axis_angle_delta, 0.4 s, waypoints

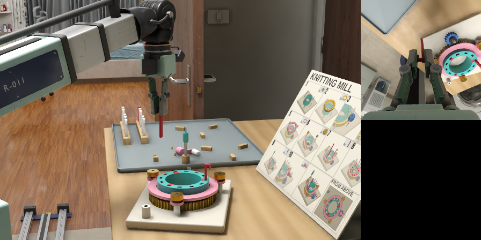R 661 27 188, 1 -1 -100, 18 -98 1, 12. Base. Camera -260 -863 479, 72 64 -24, 66 -75 -1

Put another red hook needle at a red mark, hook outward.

position: -4.8 -8.0 0.0; rotation: -0.01 -0.01 -1.00 28.5; gripper: 0.0
base: 0.0 0.0 0.0
